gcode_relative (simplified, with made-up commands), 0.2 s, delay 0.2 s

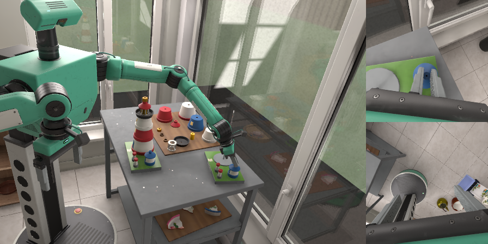R 414 -359 426, 0 0 -100, 0 -100 0, 110. L 798 366 99, 50 10 -86, 20 -98 0, 14. Base. Camera 874 -805 945, -27 83 -50, 93 36 11

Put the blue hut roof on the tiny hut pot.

T2 G91 G1 X-0.8 Y0.0 Z0.3 A0.2 B0.5 C0.0 S27.1
